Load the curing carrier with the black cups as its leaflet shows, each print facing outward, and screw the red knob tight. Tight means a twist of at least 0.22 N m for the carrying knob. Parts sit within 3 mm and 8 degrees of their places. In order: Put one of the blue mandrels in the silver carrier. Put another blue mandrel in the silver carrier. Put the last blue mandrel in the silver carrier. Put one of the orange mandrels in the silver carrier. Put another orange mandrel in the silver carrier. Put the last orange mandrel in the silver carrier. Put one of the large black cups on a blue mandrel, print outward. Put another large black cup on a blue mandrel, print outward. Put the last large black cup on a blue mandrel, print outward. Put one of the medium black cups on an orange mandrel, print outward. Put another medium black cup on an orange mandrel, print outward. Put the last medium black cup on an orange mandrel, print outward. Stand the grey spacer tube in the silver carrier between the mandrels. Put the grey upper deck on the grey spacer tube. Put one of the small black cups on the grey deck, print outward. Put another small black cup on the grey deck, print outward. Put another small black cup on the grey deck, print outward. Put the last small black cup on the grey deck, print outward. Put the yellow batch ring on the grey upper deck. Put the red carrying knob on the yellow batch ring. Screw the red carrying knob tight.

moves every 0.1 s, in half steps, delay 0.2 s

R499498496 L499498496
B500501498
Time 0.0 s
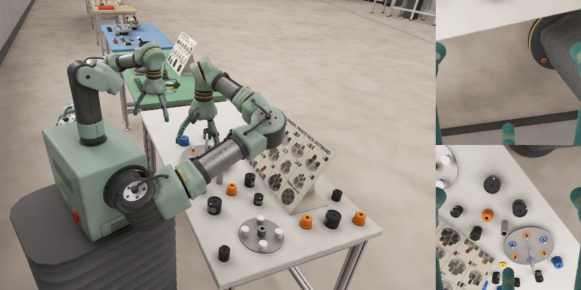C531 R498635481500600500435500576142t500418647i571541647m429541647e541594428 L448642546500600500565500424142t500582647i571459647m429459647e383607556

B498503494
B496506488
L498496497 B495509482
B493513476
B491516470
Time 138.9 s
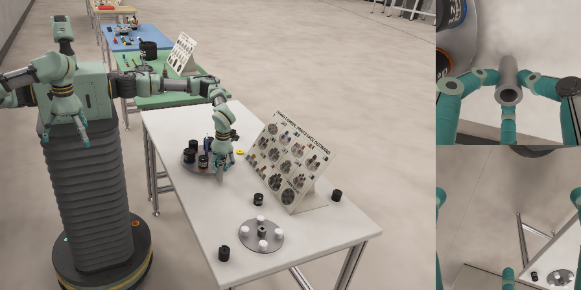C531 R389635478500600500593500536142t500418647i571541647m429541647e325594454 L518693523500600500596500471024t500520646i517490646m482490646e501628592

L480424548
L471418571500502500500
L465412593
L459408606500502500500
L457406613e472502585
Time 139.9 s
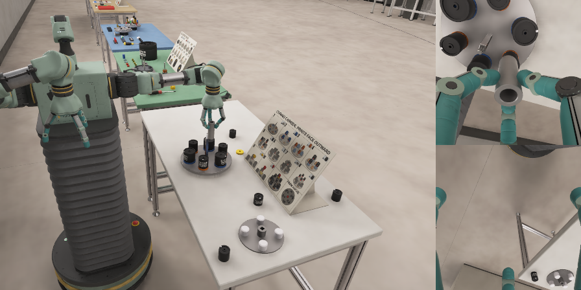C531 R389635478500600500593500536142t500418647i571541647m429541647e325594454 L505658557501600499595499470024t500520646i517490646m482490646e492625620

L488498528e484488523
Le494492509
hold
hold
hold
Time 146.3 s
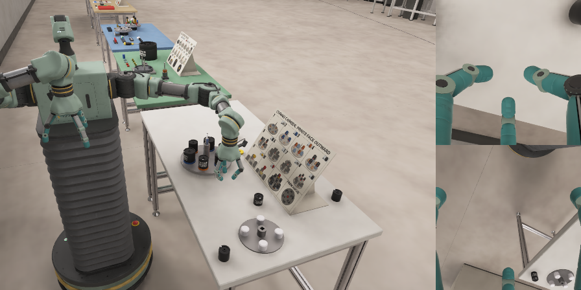C531 R389635478500600500593500536142t500418647i571541647m429541647e325594454 L524689498499600501595501469042t500529646i525486646m475485646e501630565

L510510466
hold
L500498500
hold
hold
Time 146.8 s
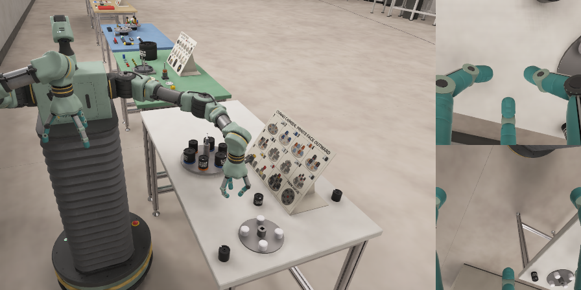C531 R389635478500600500593500537142t500418647i571541647m429541647e326594454 L529694484500600500595500469042t500529646i525486646m475485646e496632547

hold
B505501500
B515504500
B525507501
B534509501
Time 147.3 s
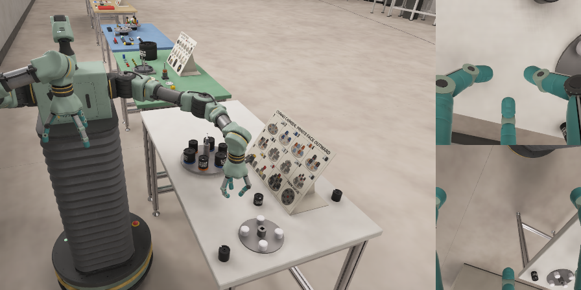C531 R389635477500600500593500536142t500418647i571541647m429541647e326594454 L530694483501600500595499469042t500529646i525486646m475485646e496632546

B541510501
B545512500
L495494503500500500500 B546512500
B545512501
B541511501
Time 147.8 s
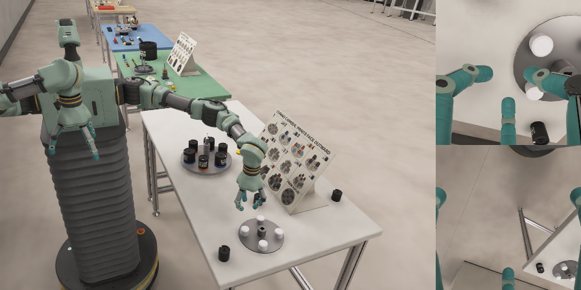C531 R403636459500600501593500537142t500418647i571541647m429541647e338594438 L543695465500600500595500470042t500529646i525486646m475485646e507632530

B535509500
B527507500
B517505500
L495492506 B507502500
hold
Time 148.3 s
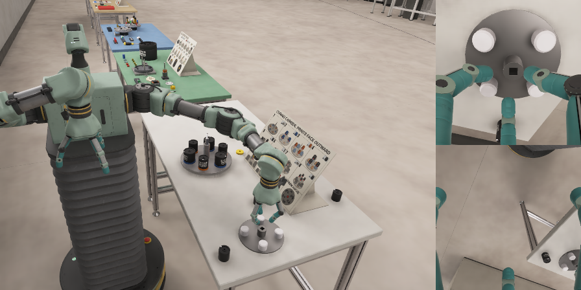C531 R415635443500600501593500537142t500418647i571541647m429541647e350594421 L555695450500600500595500470042t500529646i525486646m475485646e521632515

hold
hold
hold
hold
hold
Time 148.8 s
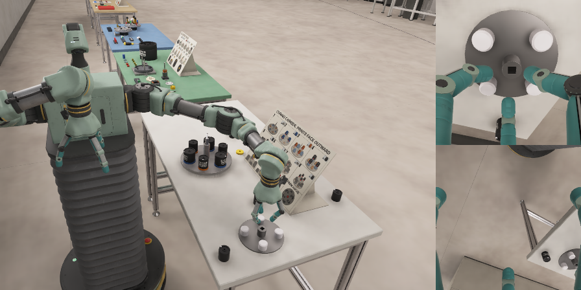C531 R415635444500600500593500537142t500418647i571541647m429541647e351594419 L555694450500600500595500470042t500529646i525486646m475485646e522632513

hold
hold
hold
hold
hold
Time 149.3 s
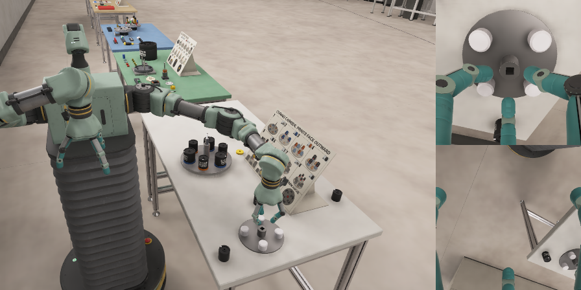C531 R415635443500600500593500537142t500418647i571541647m429541647e352594419 L555694450500600500595500470042t500529646i525486646m475485646e522632513

L495514496
L494530492
L493552493
L495562496t500498500i498501500m502501500
L496558501t500494499i492504498m507504498
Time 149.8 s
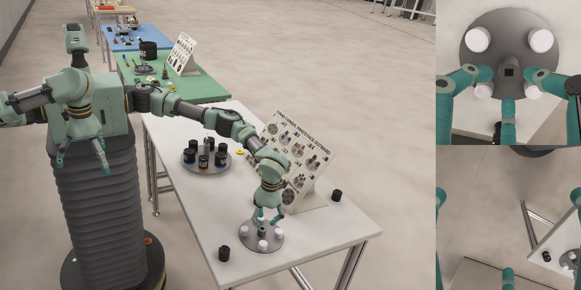C531 R415635443500600500593500537142t500418647i571541647m429541647e352594419 L555698449500600500595500470042t500529646i525486646m475485646e521634511

L497542502t500498500i498501500m502501500
L497520502t500496501i497502501m503502501
Lt500497501i498501501m502501501
Lt500496501i497502501
Lt500495500i495502500m504502500
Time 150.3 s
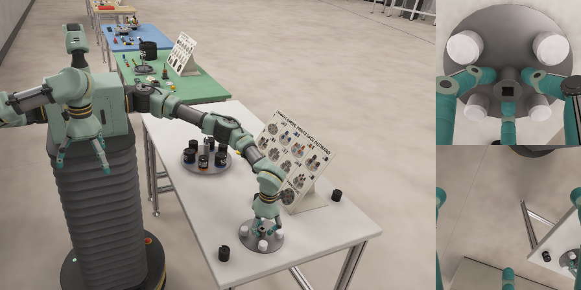C531 R415635443500600500593500537142t500418647i571541647m429541647e352594419 L555708448500600500595500470033t500524647i521488646m478488646e519640509

Lt500497500i499500500m501501500
Lt500488494i485509492m515508493
Lt500477487i471517480m528516481
Lt500473484i467519476m532519477
Lt500479489i473516482m526515483
L495492503t500480489
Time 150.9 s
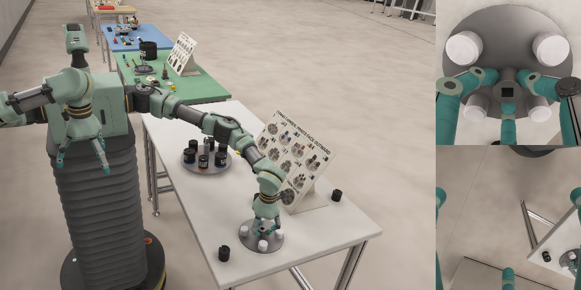C531 R415635443500600500593500537142t500418647i571541647m429541647e352594419 L555709448500600500595500470025t500519646i518489646m481489646e519640509

L495478503
L495460503
L494440509t500477487i470517479m530516480
L490432521t500474485i467519475m533518476
L482432554t500472482i464521471m535520472
L472436590500502500500
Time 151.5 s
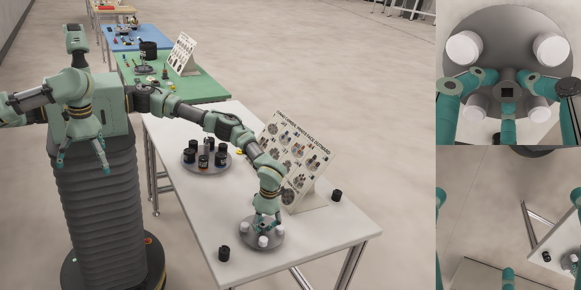C531 R415635443500600500593500537142t500418647i571541647m429541647e351594419 L555703449500600500595500470025t500519646i518489646m482489646e520637511

L465442624500506500500
L458448643501510502500t500473483
L456450655501512502500
L453452657501514502500
L453452657501516502500
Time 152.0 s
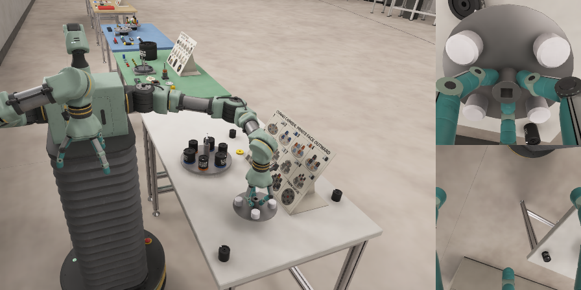C531 R415635444500600500593500537142t500418647i571541647m429541647e352594419 L549691472501600500594499466025t500518645i518489646m482489646e527631536

L453452657501516502500
L454450658501516502500
L454450658499516503500
L456450657498518501500
L456452657500518500500
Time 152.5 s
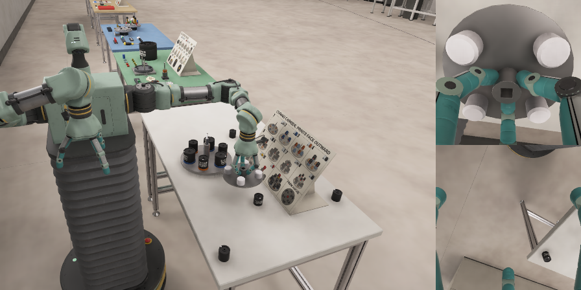C531 R415635443500600500593500537142t500418647i571541647m429541647e351594419 L539681506501600500589499455025t500518645i518489646m482489646e523625572

L456452657501516502500e414480635
L453452657501516502500e403478626
L455452656501514502500e392478619
L455452656503514501500e383470608
L456454647503510501500
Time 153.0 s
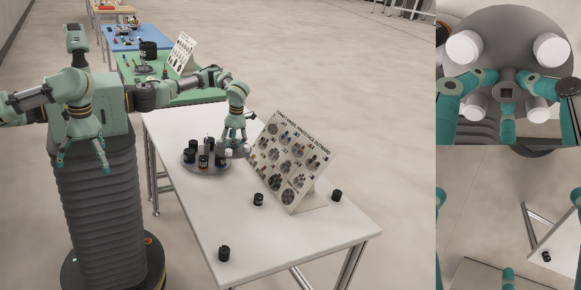C531 R415635443500600500593500537142t500418647i571541647m429541647e351594419 L530672541500600499583499444025t500518645i518489646m482489646e505620604

L460458635500508500500
L468464605500504500500t500473484i463520471m535520472
L476474575
L487484541
hold
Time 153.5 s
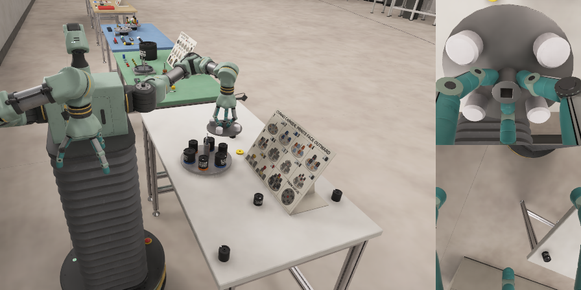C531 R415635444500600500593500537142t500418647i571541647m429541647e351594419 L521663570500600499579499439025t500518645i518489646m482489646e479614624

hold
hold
hold
L497494502
hold
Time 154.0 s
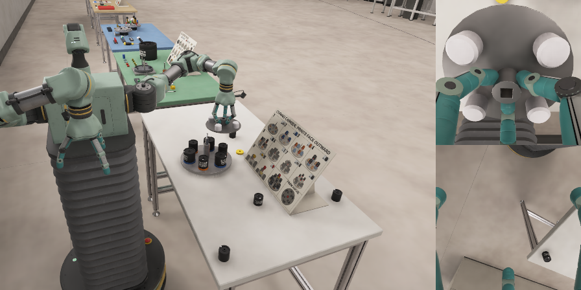C531 R415635443500600500593500537142t500418647i571541647m429541647e351594419 L521663573500600500579500439025t500518645i518489646m482489646e474612626

B500496500
B501483500
B502468500
B502458500
B502458500
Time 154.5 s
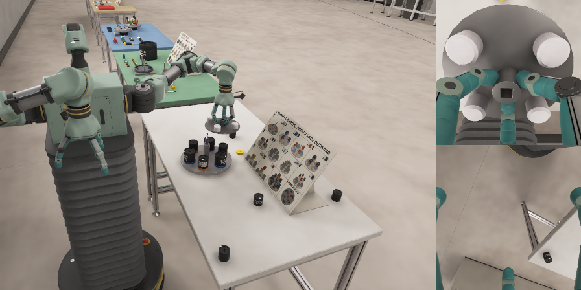C531 R413635442499600500593501537142t500418647i571541647m429541647e349594418 L518664573499600500579500439025t500518645i518489646m482489646e471612625

B501468500
B501484500
hold
Li463520471m536519472
hold
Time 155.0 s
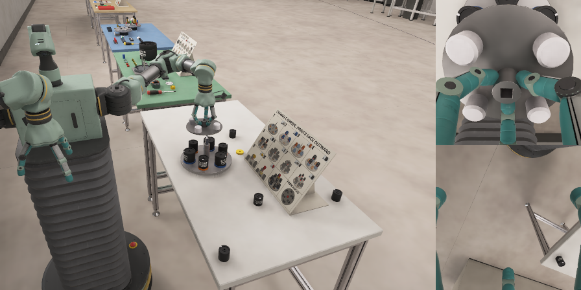C531 R393635433501600501593499537142t500418647i571541647m429541647e333594411 L499661564501600500579499439025t500518645i518489646m482489646e455612618

hold
hold
hold
hold
hold
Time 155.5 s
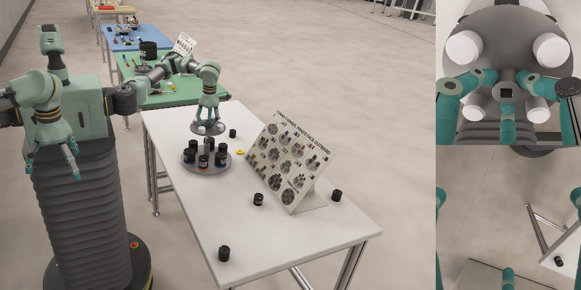C531 R396635435500600500593500537142t500418647i571541647m429541647e333594411 L502662565500600500579500439025t500518645i518489646m482489646e456612618

hold
hold
hold
L490504500503498501500t500474485m536520471
R493498500 L490520500504496502500
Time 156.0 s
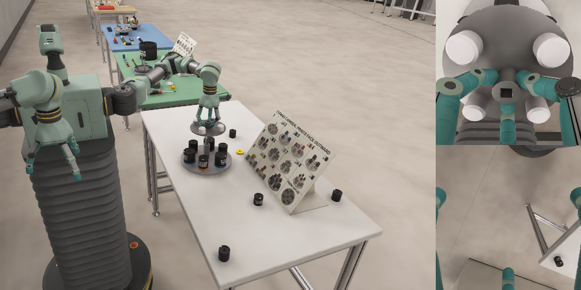C531 R398635435500600500593500537142t500418647i571541647m429541647e333594411 L503663565500600500579500439025t500518645i518489646m482489646e456612618

L493536500
L497542502
L499542503
L498538501
L496528501
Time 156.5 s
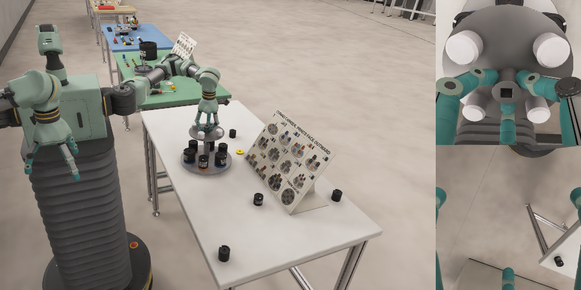C531 R397635435500600500593500537142t500418647i571541647m429541647e333594411 L502670565499600502580502440025t500518645i518489646m482489646e457614618

L494520499e506518498
L496514501e504518499
L496510501
L498504501
Li462519470m536519471
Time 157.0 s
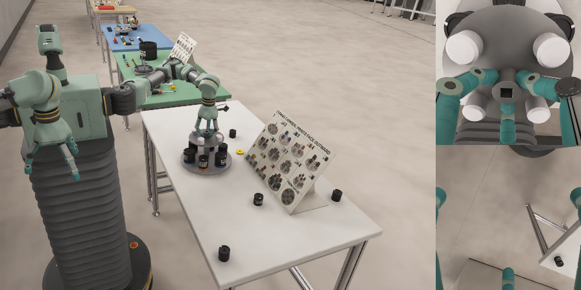C531 R397635435500600500593500537142t500418647i571541647m429541647e333594411 L502677565499600502580502440025t500518645i518489646m482489645e457619618

hold
hold
L497494502
L497486502
L499486503
L501488502
